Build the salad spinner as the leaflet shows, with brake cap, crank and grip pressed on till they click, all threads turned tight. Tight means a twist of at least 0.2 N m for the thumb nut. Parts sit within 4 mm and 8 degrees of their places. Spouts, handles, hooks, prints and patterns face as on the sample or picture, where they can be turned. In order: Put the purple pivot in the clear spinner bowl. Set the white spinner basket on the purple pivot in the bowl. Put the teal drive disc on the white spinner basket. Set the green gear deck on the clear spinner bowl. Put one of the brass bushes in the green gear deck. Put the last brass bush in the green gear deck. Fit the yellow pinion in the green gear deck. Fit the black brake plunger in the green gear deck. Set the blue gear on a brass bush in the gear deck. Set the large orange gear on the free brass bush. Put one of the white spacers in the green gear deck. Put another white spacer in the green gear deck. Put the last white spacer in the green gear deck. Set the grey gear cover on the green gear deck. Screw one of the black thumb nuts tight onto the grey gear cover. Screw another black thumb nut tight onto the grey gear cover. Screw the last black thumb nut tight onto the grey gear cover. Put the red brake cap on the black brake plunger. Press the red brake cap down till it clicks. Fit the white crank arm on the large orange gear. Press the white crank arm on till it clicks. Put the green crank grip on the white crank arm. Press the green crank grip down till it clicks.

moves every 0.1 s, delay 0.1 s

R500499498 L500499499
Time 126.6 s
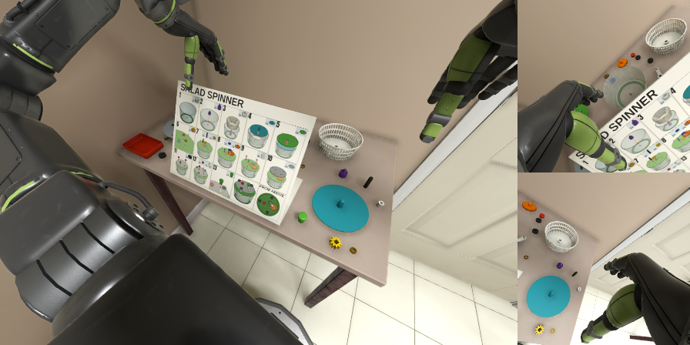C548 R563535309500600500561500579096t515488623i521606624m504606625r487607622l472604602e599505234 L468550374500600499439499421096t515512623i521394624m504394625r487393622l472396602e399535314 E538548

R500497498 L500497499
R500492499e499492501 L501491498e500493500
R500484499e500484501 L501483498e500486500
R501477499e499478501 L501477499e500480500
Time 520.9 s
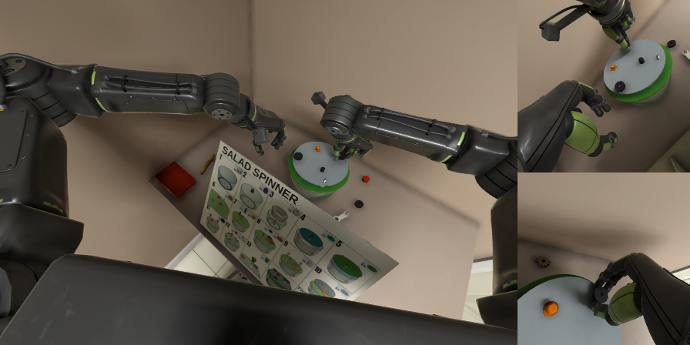C556 R566615343500600500593500538023t515527624i524566625m506565625r490543556l478541551e604560288 L507603337500600500417500444033t515477624i523429625m506429625r490460566l479461560e411544314 E509556

Rt500497500i500504500m500504500r500496504l500499503
Rr500499505l501498506
R500499499500498500500r500500503
R500499499500486500500r500500502l500500503
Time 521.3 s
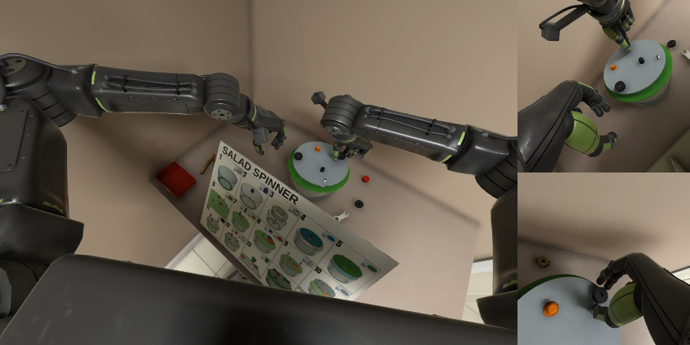C556 R566615343500600500592500538032t515524624i524570625m506570625r490541561l479539556e604560288 L507603337500600500417500444033t515477624i523429625m506429625r490460566l479461560e411544314 E509556

R500499499500473500500r500500502l500500502
R500499498500462500500r500500502
R500499498500455500500r500500502
R500498499501453501500r500500502l501500501e528492469
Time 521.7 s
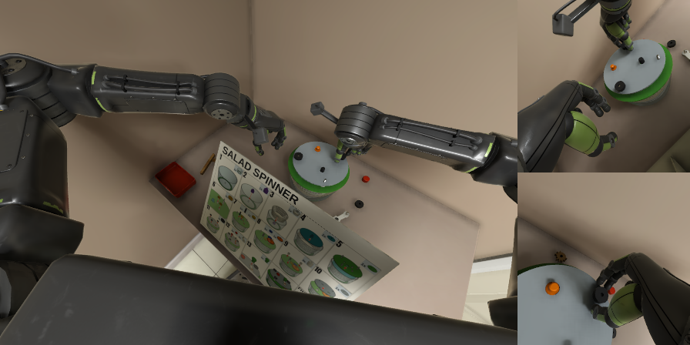C556 R566616343500600499567501574032t515524624i524570625m506570625r490541563l478539559e610559283 L507603337500600500417500444033t515477624i523429625m506429625r490460566l479461560e411544314 E509556

R499498499501452501500r500500502
R499499499500452500500
R499499499500453500500
R500498499500456501500e511489483
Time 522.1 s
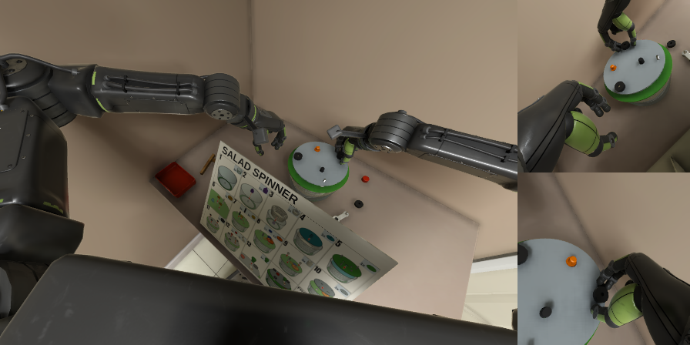C556 R566616343501600499503501600032t515523624i524570625m506570625r490541565l479539560e621556270 L507603338500600500417500444033t515477624i523429625m506429625r490460566l479461560e411544314 E509556

R500499499500460501500
R500498500501463501500
R499498500501464501500
R500499500500465500500
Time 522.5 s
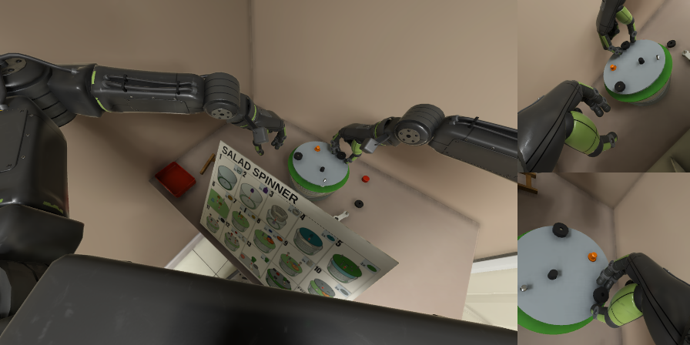C556 R566615343501600499447501585032t515523624i524570625m506570625r490541566l479539560e624553265 L507603338500600500417500444033t515477624i523429625m506429625r490460566l479461560e411544314 E509556

R499499500500464500500e494513509
R498499499500461500500
R499500498500457500500
R499499498500454500500
